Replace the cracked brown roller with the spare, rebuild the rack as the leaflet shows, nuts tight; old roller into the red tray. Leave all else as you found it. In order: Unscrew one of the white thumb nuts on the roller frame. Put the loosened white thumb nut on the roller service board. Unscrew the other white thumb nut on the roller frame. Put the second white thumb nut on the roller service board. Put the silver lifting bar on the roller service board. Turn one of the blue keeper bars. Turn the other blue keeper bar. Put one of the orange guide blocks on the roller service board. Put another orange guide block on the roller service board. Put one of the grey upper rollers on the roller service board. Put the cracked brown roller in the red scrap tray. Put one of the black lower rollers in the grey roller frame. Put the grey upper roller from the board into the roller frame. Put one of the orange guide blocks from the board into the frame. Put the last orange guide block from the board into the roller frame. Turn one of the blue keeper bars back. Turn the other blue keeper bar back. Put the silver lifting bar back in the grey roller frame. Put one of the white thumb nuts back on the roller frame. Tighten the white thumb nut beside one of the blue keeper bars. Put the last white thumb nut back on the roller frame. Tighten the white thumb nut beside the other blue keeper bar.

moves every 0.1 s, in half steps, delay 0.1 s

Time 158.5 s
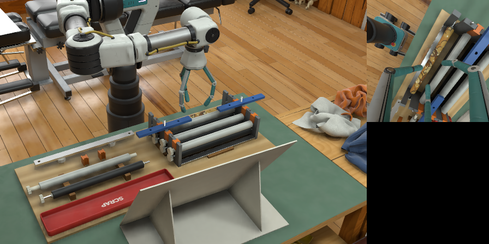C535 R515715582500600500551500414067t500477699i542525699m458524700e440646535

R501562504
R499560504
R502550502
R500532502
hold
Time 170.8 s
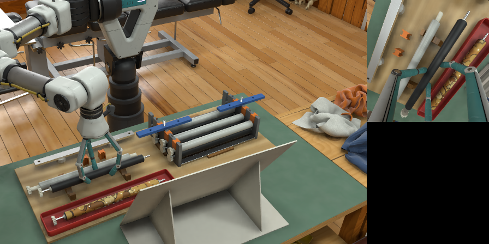C535 R446721504500600500551500414047t500492699i534522700m465522700e366651544

R505376507
R518382522500500502500
R534394540
R559428568
R577460590
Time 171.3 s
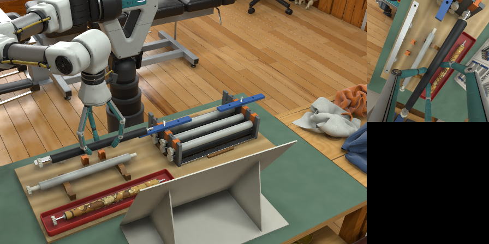C535 R450697508500600500551500414047t500492699i534522700m465521700e369643542

R588486605e550490478
R593494608e556488477
R593496608
R593496608
R593498608
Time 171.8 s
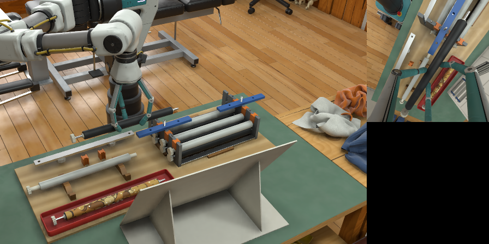C535 R469695529499600499551500414047t500492699i534522700m465521700e381640537

R593498610
R593498610
R593496610e599486487
R593496608
R591496608
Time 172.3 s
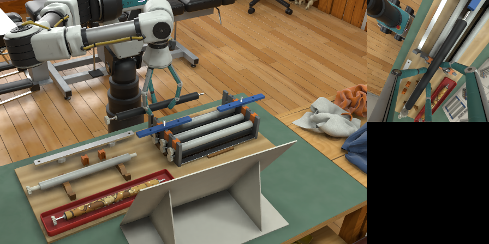C535 R491695555499600500551500414047t500492699i534522700m465521700e408637532

R587498601
R580498593
R572498585
R565502579
R557522570
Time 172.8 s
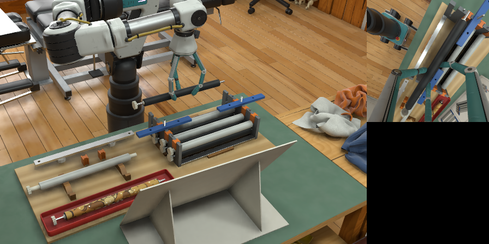C535 R508695574499600500551500414047t500492699i534522700m465521700e432635534

R549546558
R533564538e538528506
R516566520
R505546507
R499522504
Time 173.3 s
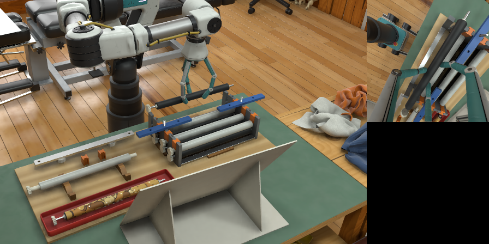C535 R515707582499600500551501414047t500492699i534522700m465521700e441640536

hold
hold
hold
R499516506497500503500
R498538508494498507500
R498556508494498509500
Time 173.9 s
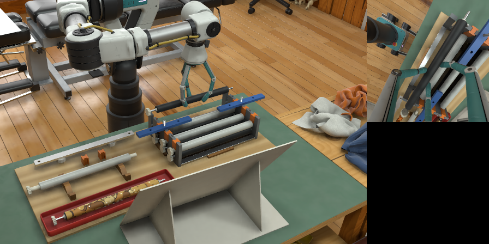C535 R515709582498600499551500414047t500492699i534522700m465521700e442641536

R501562504494500507500
R500558502
R500552502498500502500
R498534502
hold
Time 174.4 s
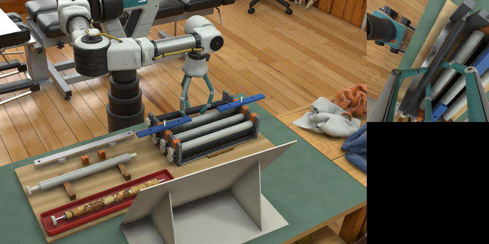C535 R514722582494600496551500414047t500492699i534522700m465521700e444647536

hold
hold
R501498504
R503498505
R505500505
R505502503
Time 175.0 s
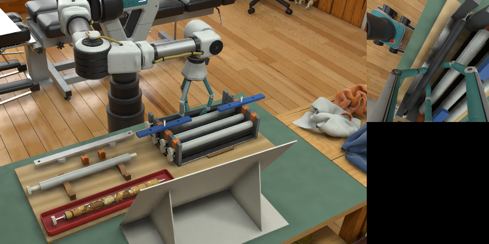C535 R514724582494600496551500414047t500492699i534522700m465521700e444648536

R502508502502500498500
R500514502503500495500
R496518501504500491500
R496516501504500491500
R498510502504500493500
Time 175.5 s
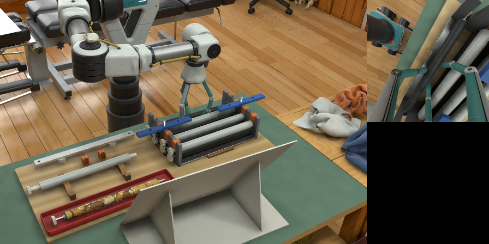C535 R514727582498600498551500414047t500492699i534522700m465521700e443650536

R500504502
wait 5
R500498502
hold
hold
Rt500487499i510506500m490506500
Rt500490498i515509500m485509500
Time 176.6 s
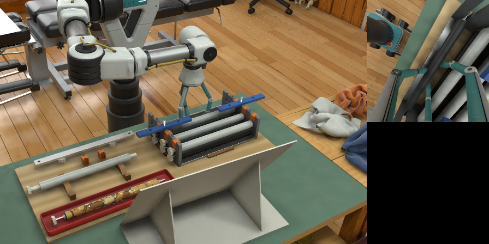C535 R514728582500600500551500414047t500491699i534522700m465521700e440652535

Rt500491497i520512499m480512499
R501498504t500489500i510506499m491506499
Rt500494502i497497500m504497500
Rt500498503i486491500m514491500
Ri488492500
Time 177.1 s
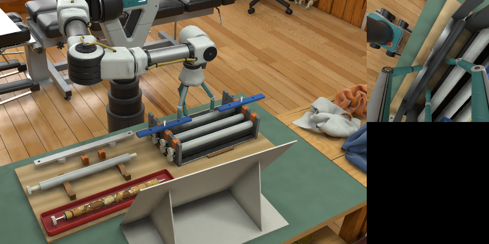C535 R514728583500600500551500414078t500475698i548529699m452529700e440652535

hold
Rt500501500
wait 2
R500476502
R500450502
R500418502
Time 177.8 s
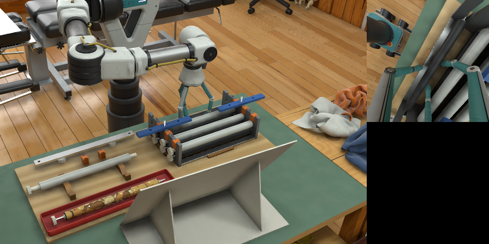C535 R514727582500600500551500414062t500478700i539523699m461523700e440650535

R500402502
R489388494
R486398489e476446497
R488434491e478464497
hold
